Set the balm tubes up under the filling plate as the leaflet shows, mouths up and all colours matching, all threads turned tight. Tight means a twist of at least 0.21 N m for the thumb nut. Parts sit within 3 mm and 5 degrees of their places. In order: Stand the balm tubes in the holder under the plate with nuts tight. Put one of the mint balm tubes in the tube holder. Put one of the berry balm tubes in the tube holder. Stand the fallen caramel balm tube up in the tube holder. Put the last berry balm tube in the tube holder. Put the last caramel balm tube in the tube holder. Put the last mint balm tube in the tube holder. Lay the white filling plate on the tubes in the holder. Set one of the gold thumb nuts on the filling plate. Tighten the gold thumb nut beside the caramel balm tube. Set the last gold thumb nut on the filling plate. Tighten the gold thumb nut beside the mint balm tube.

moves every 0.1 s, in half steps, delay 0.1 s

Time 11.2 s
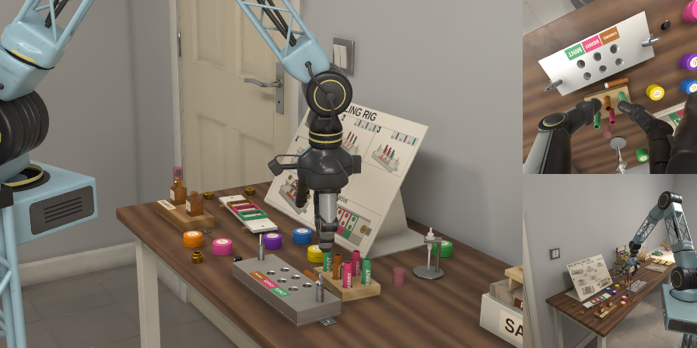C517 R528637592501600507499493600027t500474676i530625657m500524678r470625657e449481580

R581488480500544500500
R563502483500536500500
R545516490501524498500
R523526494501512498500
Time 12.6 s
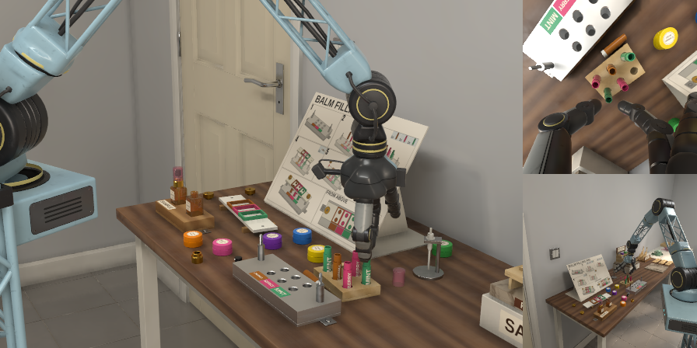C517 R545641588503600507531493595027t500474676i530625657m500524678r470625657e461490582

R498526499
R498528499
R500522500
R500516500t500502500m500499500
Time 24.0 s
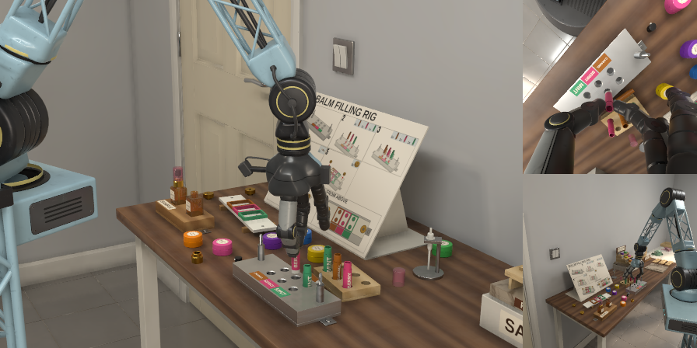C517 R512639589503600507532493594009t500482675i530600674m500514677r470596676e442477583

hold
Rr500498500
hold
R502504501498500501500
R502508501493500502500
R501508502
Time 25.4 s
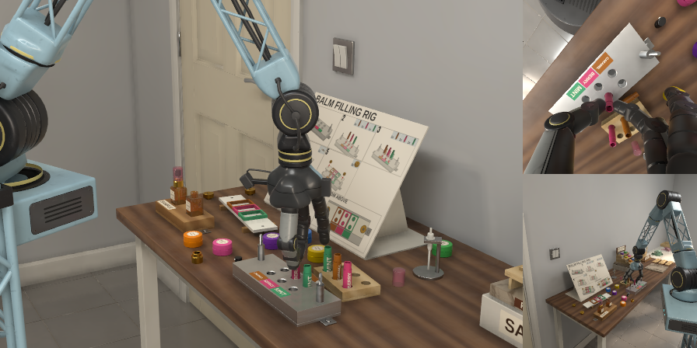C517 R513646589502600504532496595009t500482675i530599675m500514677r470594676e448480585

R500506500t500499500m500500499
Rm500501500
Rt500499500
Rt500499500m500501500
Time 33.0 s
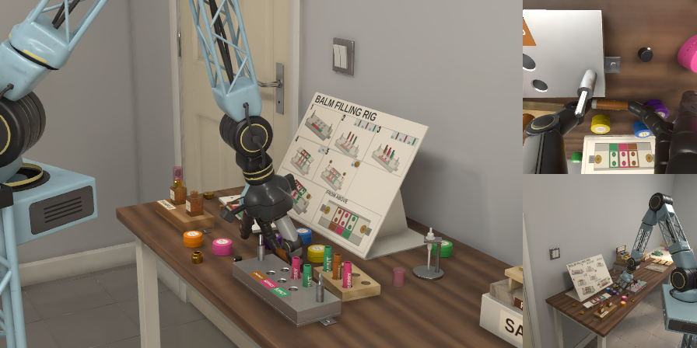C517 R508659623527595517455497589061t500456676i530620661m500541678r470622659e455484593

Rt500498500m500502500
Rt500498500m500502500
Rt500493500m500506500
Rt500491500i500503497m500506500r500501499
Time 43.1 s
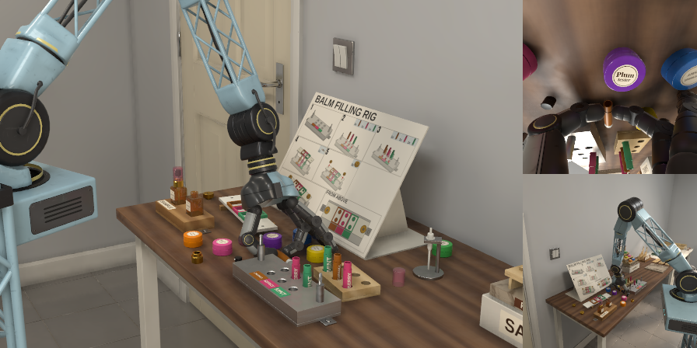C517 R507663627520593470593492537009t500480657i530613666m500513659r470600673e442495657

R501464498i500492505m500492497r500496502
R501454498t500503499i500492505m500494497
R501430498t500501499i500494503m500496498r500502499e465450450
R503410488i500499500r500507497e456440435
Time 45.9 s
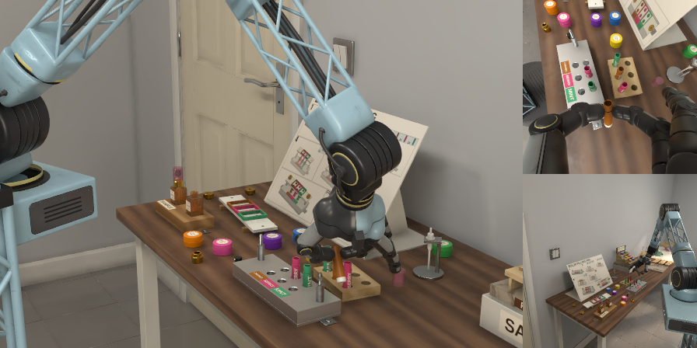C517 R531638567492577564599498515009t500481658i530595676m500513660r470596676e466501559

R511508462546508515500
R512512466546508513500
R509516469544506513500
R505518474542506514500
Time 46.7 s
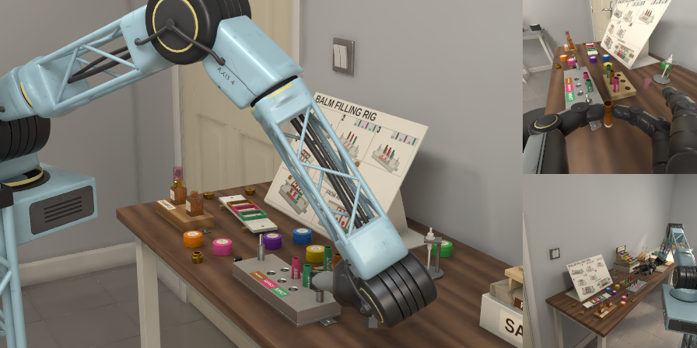C517 R535646555490537592599508508009t500481658i530595676m500513660r470595676e476534532

R500522500500500500500t500502500i500506497r500506497
R499510502i500508496r500509496
Ri500508496r500508496
Rt500503499i500506497m500495498r500506497
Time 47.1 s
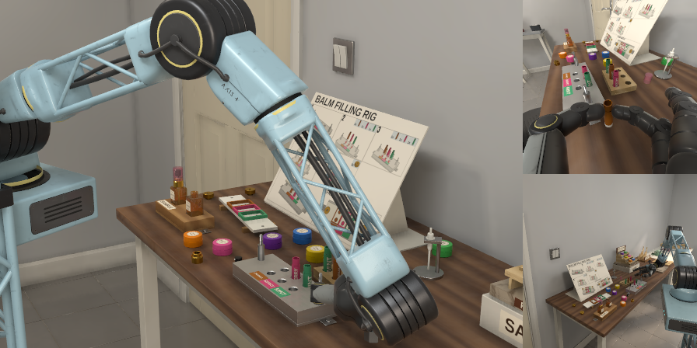C517 R535649555490537592599508508009t500480658i530602673m500513660r470603673e477537531

hold
R498500499i500503498r500502498
hold
hold
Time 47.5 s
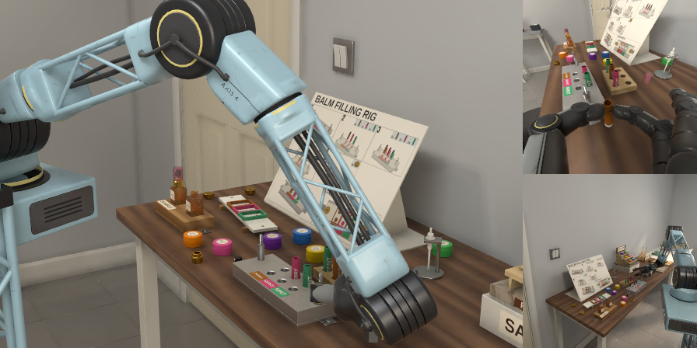C517 R535649555490537592599508508009t500480658i530606670m500513661r470606670e477537531

R500506500503500497500
R501512498504500495500
R501514498503500497500
R500510500
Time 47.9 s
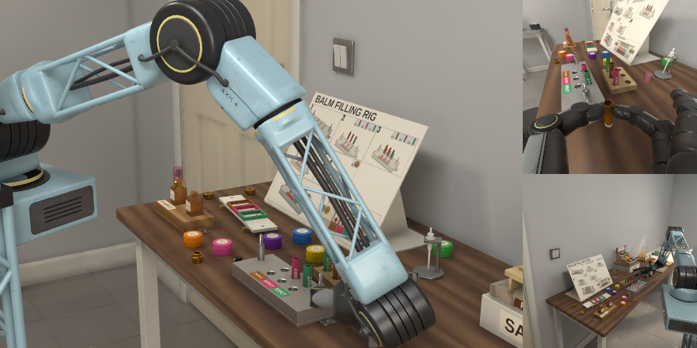C517 R535651555491535593600505508009t500480658i530607670m500513661r470606670e477538530

R500508500
R500506500
R500504500
R500502500
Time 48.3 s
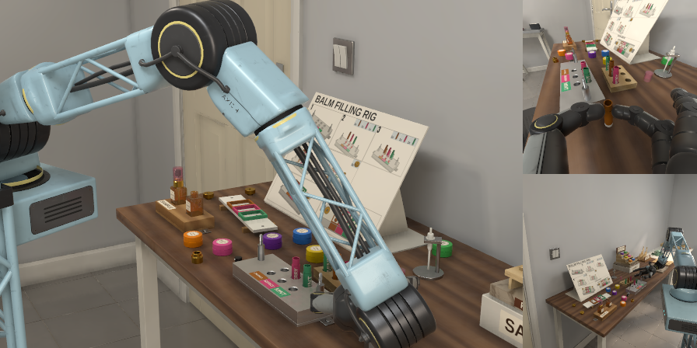C517 R535653555491535593600505508009t500480658i530607670m500513661r470606670e477540530

R500502500
Rt500502499m500496498r500501500
Rt500501500m500499500
Rt500499500m500501500r500499500
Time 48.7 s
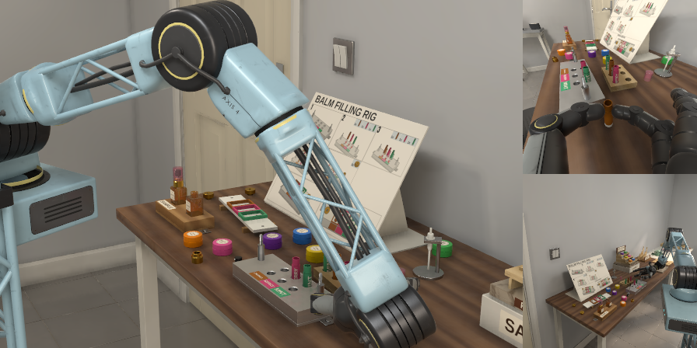C517 R535653555491535593600505508009t500480658i530607670m500513661r470607670e477541529

Rr500499500
Rt500499500
Rt500498500m500501500
Rt500496500m500503500
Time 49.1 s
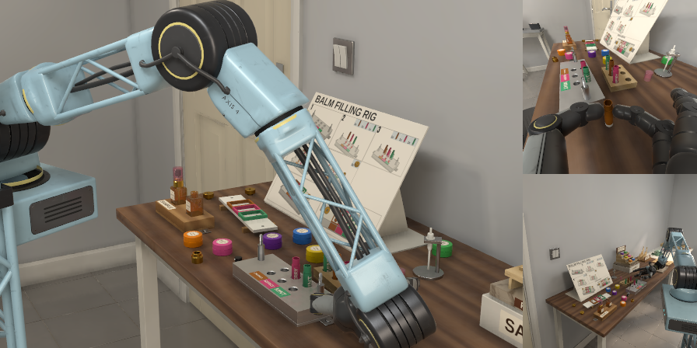C517 R535653555491535593600505508012t500479659i530607670m500514661r470606670e477541530

Rt500493499i500506496m500509499r500506497
Rt500492500i500512492m500511499r500512492
Rt500495500i500512492r500513491
Rt500498500i500510492r500511492
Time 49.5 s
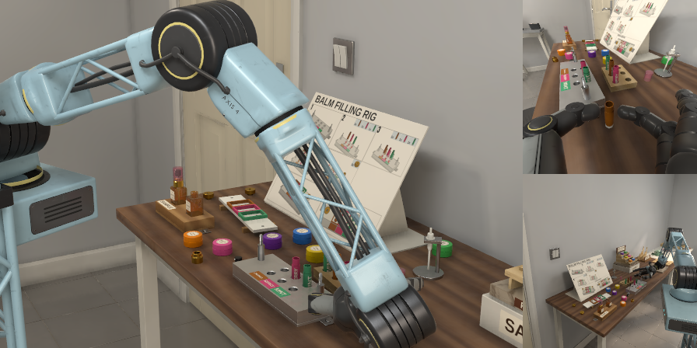C517 R535653555491535593600505508028t500472658i530615664m500523660r470614665e477541530

Ri500507495r500507494
Rr500504497
Rt500501500i500503498
Rr500501499
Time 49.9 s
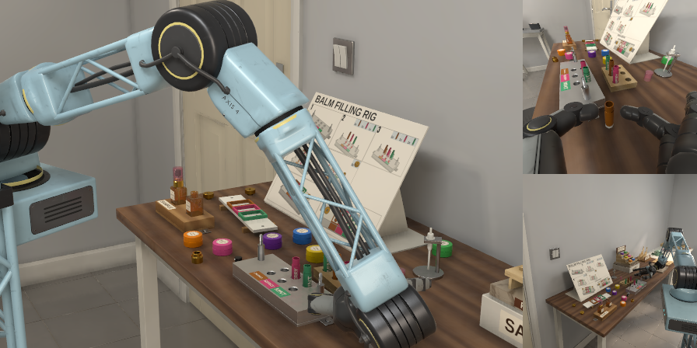C517 R535653555491535593600505508032t500471658i530624658m500526660r470624657e477541530

hold
Rr500501499
Rr500504496
Rr500504496
R498498499
R498486499
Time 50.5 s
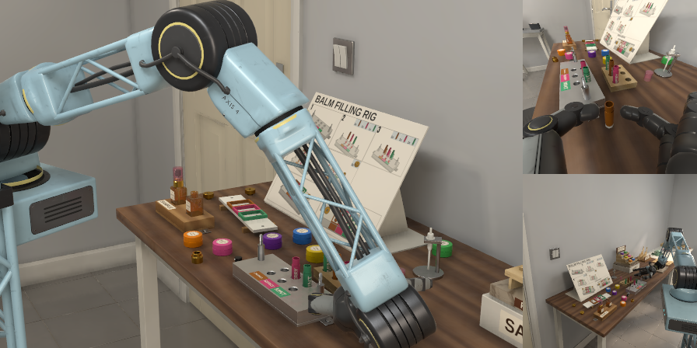C517 R535653555491535593600505508031t500472658i530625657m500526660r470622659e477541529

R500472500r500504496
R499464502497498497500
R499464502489496495500
R499468502476490489500
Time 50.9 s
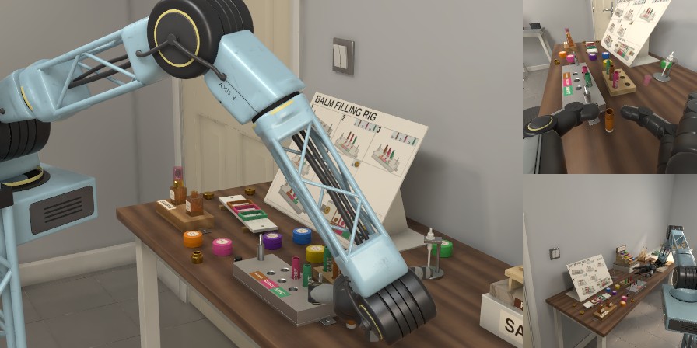C517 R535646555490539592600503509031t500472658i530625657m500526660r470622660e475534532

R499472502465486484500
R499474502459484482500
R499474502458482481500e486418575
R499474504458482481500
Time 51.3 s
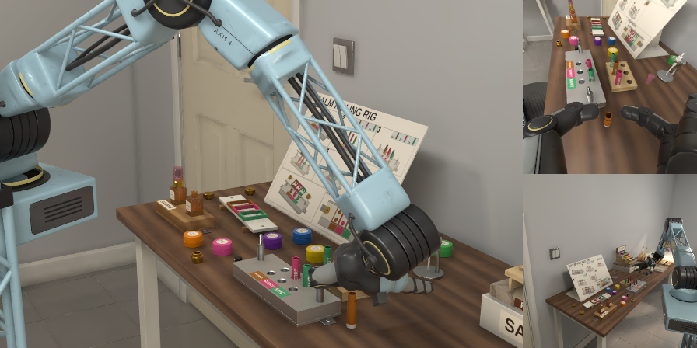C517 R535641555487563576598494521031t500472658i530625657m500526660r470622660e472517545

R499476504458482481500
R498476501458482481500
R499476504458482481500
R498476506458484481500
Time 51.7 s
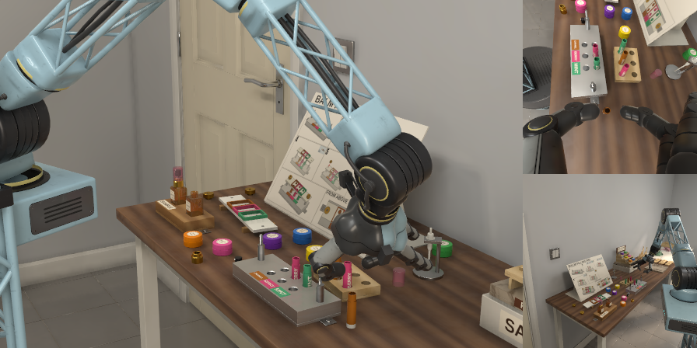C517 R534637555490585552593490536031t500472658i530624657m500526660r470622660e466501560

R498476506458484481500
R498476506458482481500
R498478506458482481500
R497482503461486482500
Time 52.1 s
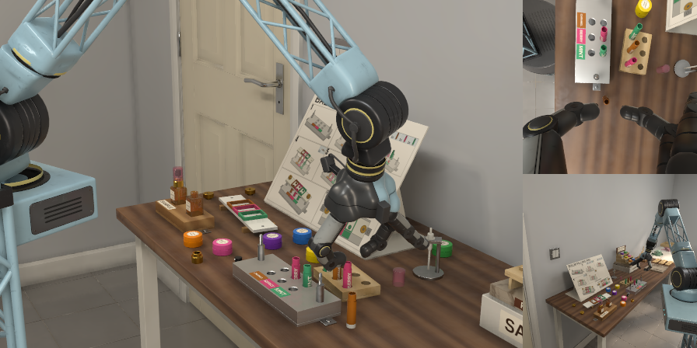C517 R534632555498597523586490550031t500472658i530624657m500526660r470622660e457488576

R497486503468488487500
R498490501478492491500
R499492502485494494500
hold
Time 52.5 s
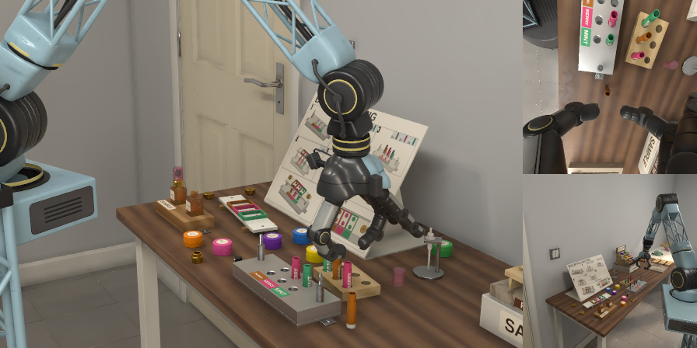C517 R534630555505600507582492557031t500472658i530624657m500526660r470622660e453483583

hold
hold
R499500502
hold
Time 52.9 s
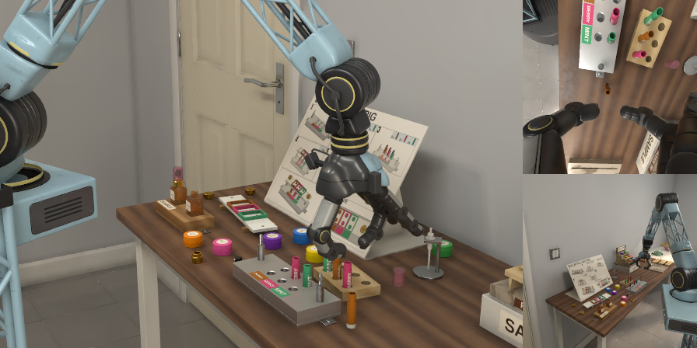C517 R534630555505600505581493558031t500472658i530624657m500526660r470622660e452482585

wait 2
Rt500493507m500507507
Rt500473518m500527517
Rt500454519m500549518
Rt500446510m500553509
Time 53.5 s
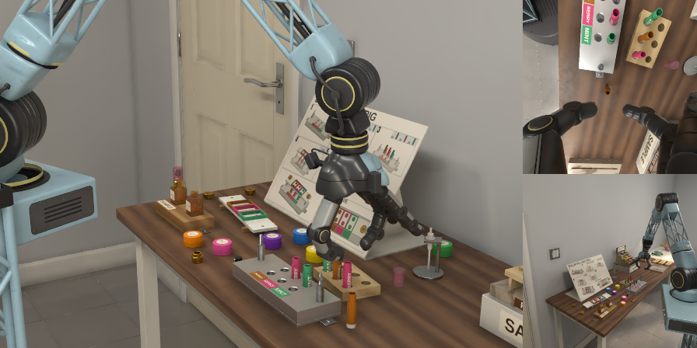C517 R534630555505600505581493558065t500456671i530624657m500544674r470622660e452482585

Rt500464502
Rm500517497
Rt500491498m500505499
hold
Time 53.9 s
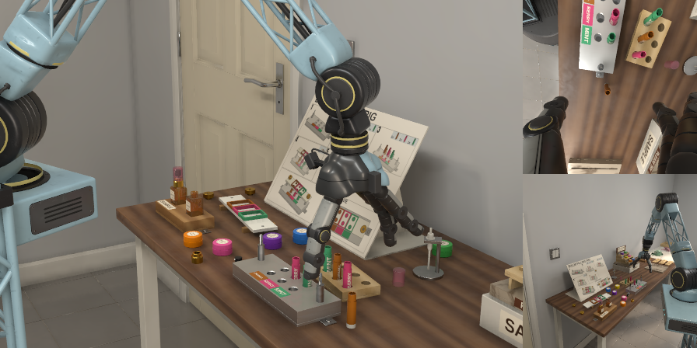C517 R534630555505600505581493558152t500412677i530624657m500589678r470622660e452482585

R500502500t500499499m500498500r500503497
R500514500t500505499m500494500
R500528500t500508499m500491500
R500542500498500499500t500509499m500490500
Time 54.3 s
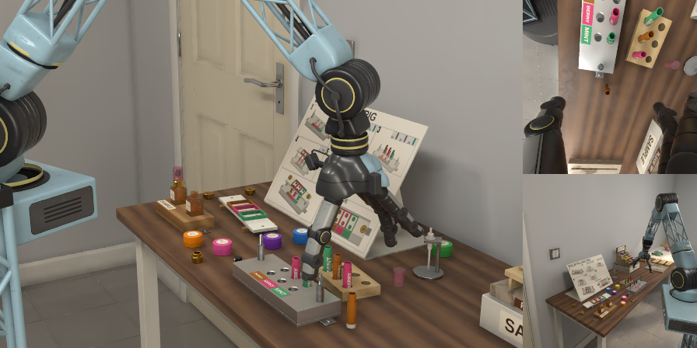C517 R534632555505600505581493558149t500413677i530624657m500585678r470621660e453484584

R498546499t500510500m500490500
R498538499t500509500m500490500
R501522498t500507500m500490500
R500510500t500506500m500490500
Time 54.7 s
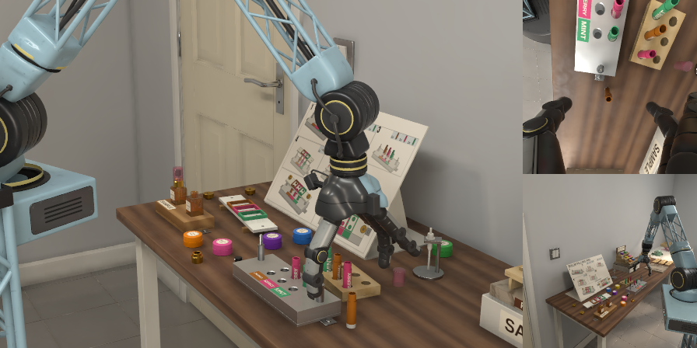C517 R534640555505600504581493558128t500423676i530624657m500574678r470621660e457487584

Rt500506500m500489500
Rt500507499m500489499
Rt500508499m500489499
Rt500508499m500489500
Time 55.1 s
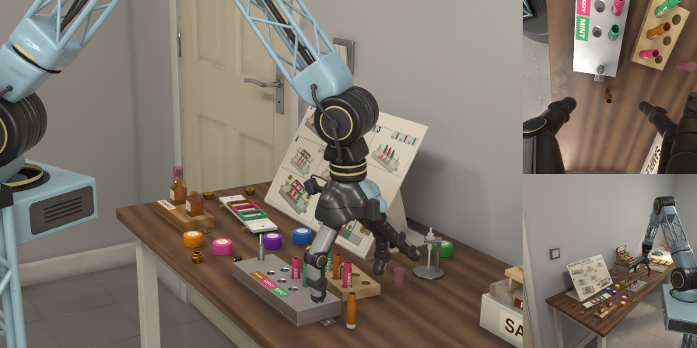C517 R534641555506600504581493558104t500431676i530624657m500559678r470621660e458487583

Rt500508500m500489501
Rt500509500m500489500
Rt500509500m500489500
Rt500510500m500489500
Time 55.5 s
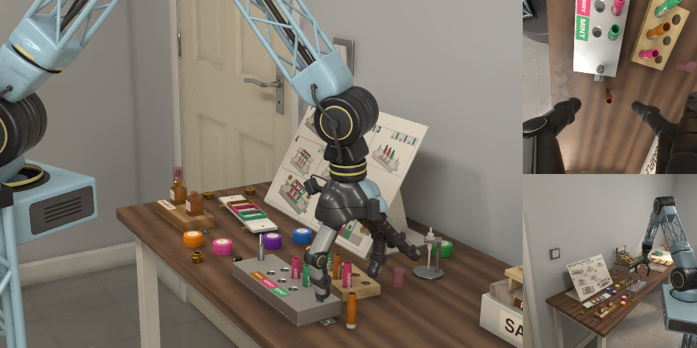C517 R534641555506600504581493558081t500441676i530624657m500545678r470621660e458487583

Rt500509500m500489500
Rt500510500m500488500
Rt500510500m500488500
Rt500511500m500495500
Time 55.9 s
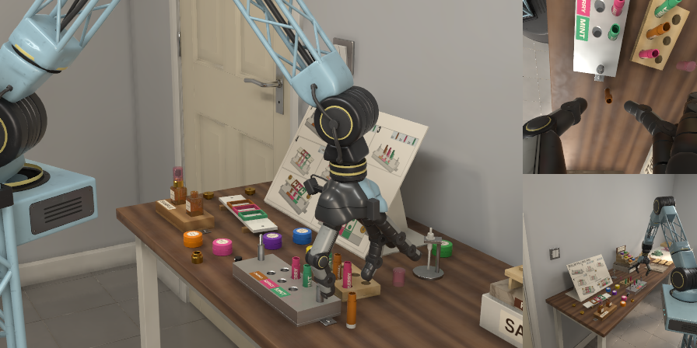C517 R534641555506600504581493558057t500451676i530624657m500531678r470621660e458487583

Rt500512500m500495500
Rt500512500
Rt500512500m500497500
Rt500504500
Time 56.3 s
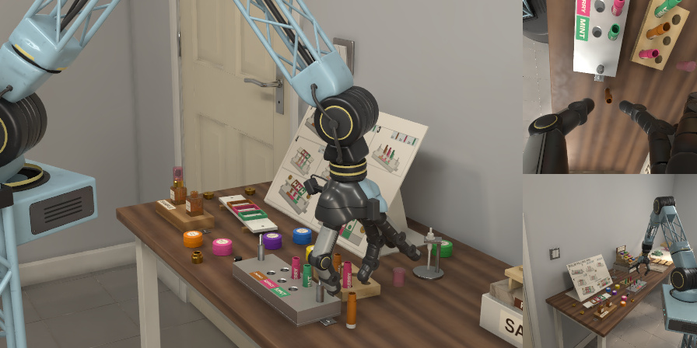C517 R534641555506600504581493558037t500465676i530624657m500525678r470621660e458487583

Rt500502499i500499501m500494498r500502498
R500502500t500502500i500500499m500499500r500504497
R502510499t500505500m500501500
R503520497i500501499
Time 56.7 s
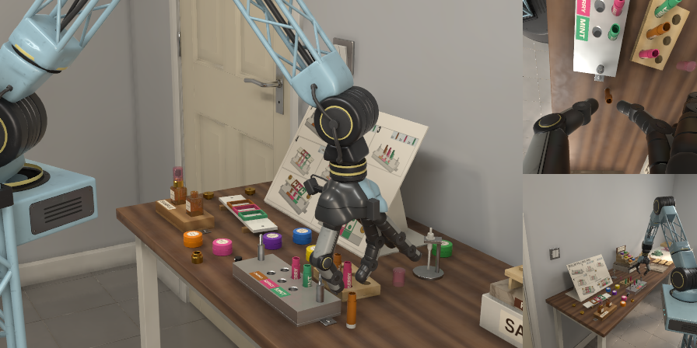C517 R534641555506600504581493558030t500469676i530623659m500522677r470622659e458488583

R503526497t500501500m500499500
R500528500t500503499i500502498m500493498r500498502
R499524502t500501500i500503497m500499500r500500499
R500516500t500504499i500502498m500497499r500498501
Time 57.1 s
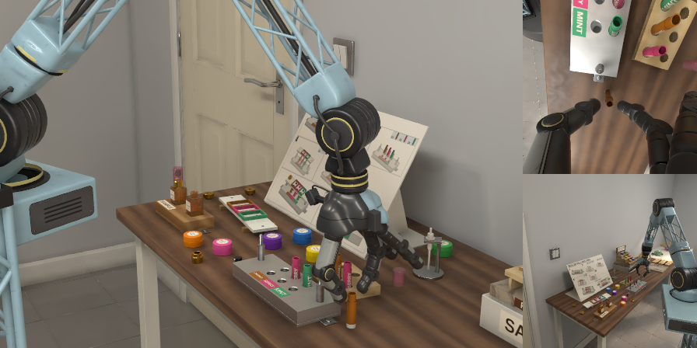C517 R534647555505600504581493558024t500473675i530621660m500520677r470624658e462491582

R500508500t500500501i500504496m500501501r500501499
R500504500t500503500m500497501
Rt500506500
Rt500506500m500496500
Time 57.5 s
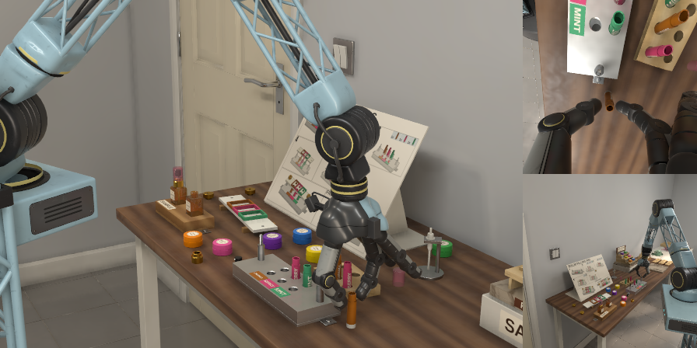C517 R535649555506600504581493558021t500475676i530620661m500519678r470622660e462491581

Rm500496500
Rt500504500
Rt500504500m500498500
Rt500503499i500504496m500495498r500501499
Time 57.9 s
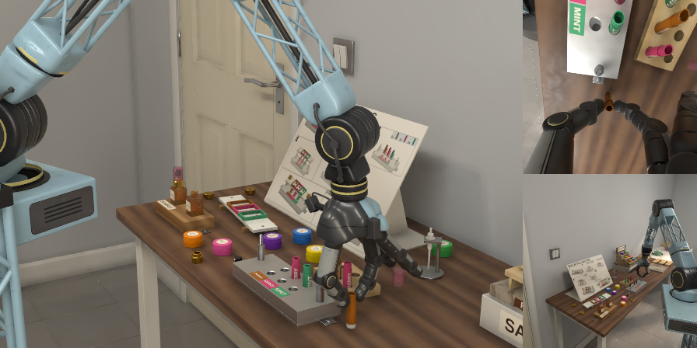C517 R535649555506600504581493558012t500480676i530620661m500516678r470622659e462491581

R500498500t500505498i500501499m500489496r500498502
R500484500t500508497i500496503m500485494r500494505
R499466504i500494505r500491507
R497456518t500509497i500494504r500492506
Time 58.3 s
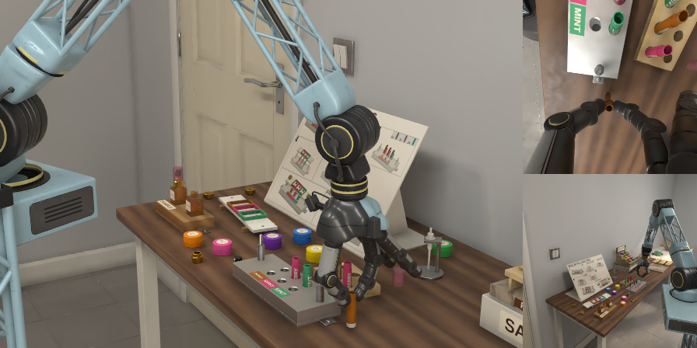C517 R535648555506600504581493558009t500481676i530616664m500514677r470619662e462491582

R493454538i500496502r500494504
R489458572i500497502
R482462603i500493504
R466462615i500492505r500502498
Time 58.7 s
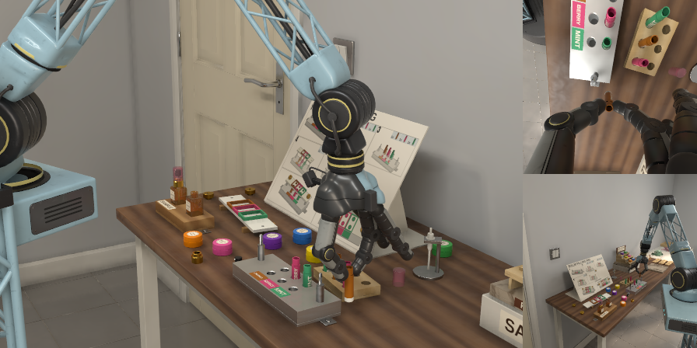C517 R533638563506600504581493558008t500482676i530609669m500513677r470606672e455485588

R449462610i500495503
R428460596i500496502
R414464581
R414484566501500502500
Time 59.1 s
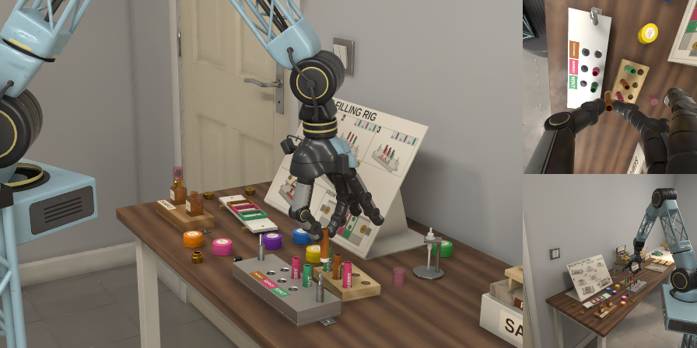C517 R520629589506600503581493558008t500482676i530601674m500513677r470602674e437473600

R426508553i500497501
R458538529
R487556509i500497501
R500552500i500496501
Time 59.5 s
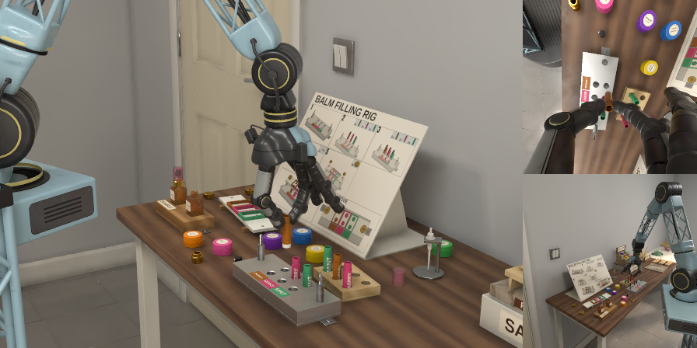C517 R508631598506600504581493558008t500482676i530598675m500513677r470602674e433471603

R500536500
R498516499
hold
hold
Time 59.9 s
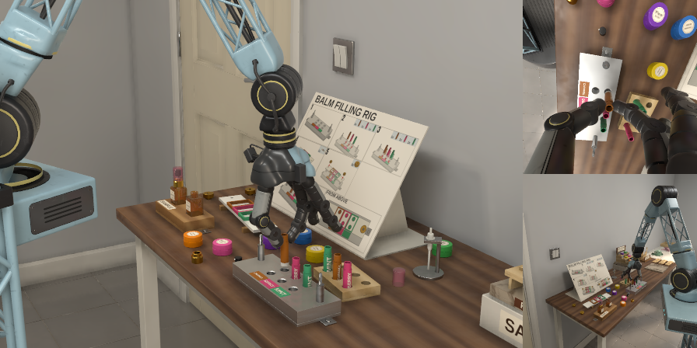C517 R508639598505600504581494558008t500482676i530594676m500513677r470602674e440475603

hold
R499502502499500502500
R501506502497500503500
R501508502
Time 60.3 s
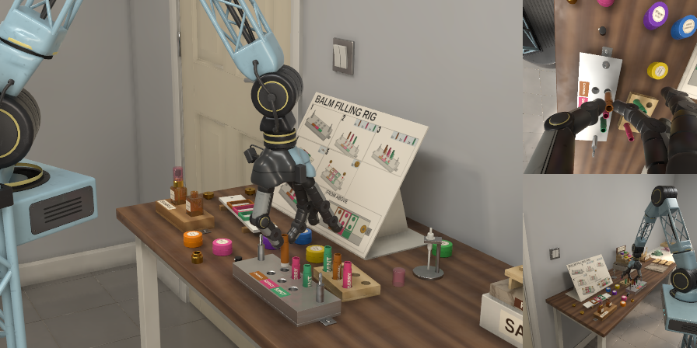C517 R508640598504600504581494558008t500482676i530594676m500513677r470602674e440475604

R499508502
R500508500
R500512500
R500516500
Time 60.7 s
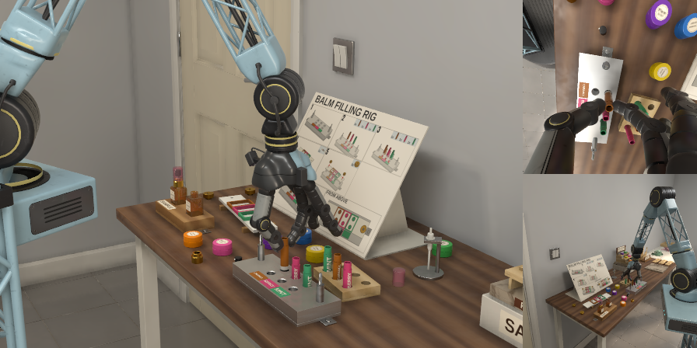C517 R508642598504600503581495558008t500482676i530594676m500513677r470602674e442476604

R500520500
R500522500
R500520500t500507497m500490496r500505497
R500512500t500502499m500497499r500502499
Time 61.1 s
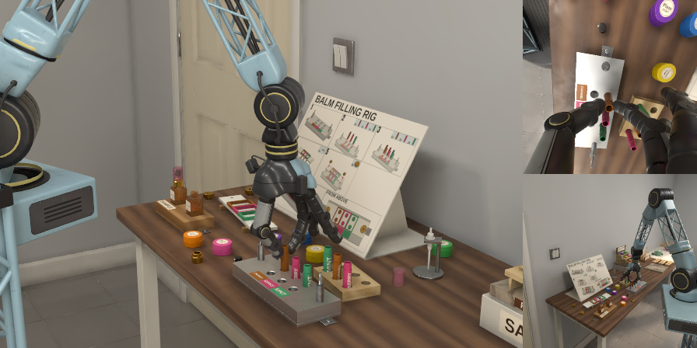C517 R508646598504600503581495558008t500482676i530594676m500513677r470602674e445478604

R501506498t500499500m500501500r500501500
Rr500499500
Rt500499500
Rt500499500m500501500r500497502
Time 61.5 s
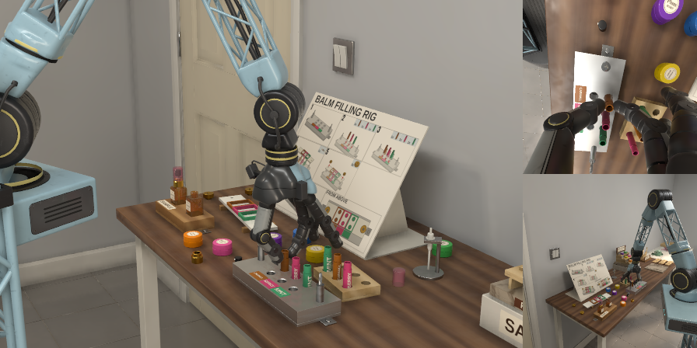C517 R508647598504600503581495558011t500480676i530594676m500515678r470602674e447479604

Rt500497500i500506498m500504500r500501500
Rt500492500i500513494m500509500r500510494
Rt500493500i500520489r500511493
Rt500497500i500518489m500505500r500515489
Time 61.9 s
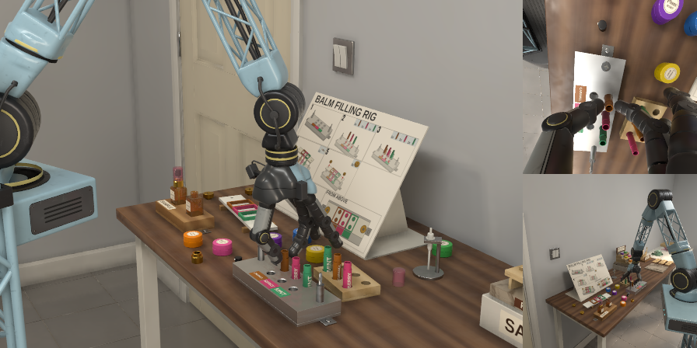C517 R508647598504600503581495558022t500476676i530603672m500521678r470607671e447479604

R500496500i500515489r500509493
R500480500i500510492r500507494
R500460500r500508493
R507440496500496500500i500504497r500507494
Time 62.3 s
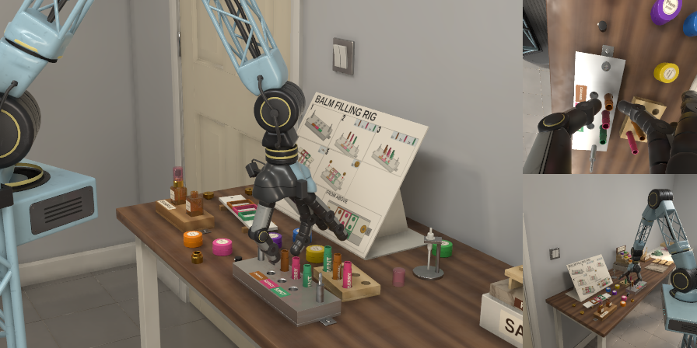C517 R508646598504600503581495558027t500474676i530621661m500524678r470617663e445478604

R522434490500488500500
R553454476501472498500e498498485
R580484461502458499500i500501499r500501499
R595500453502452501500i500502498
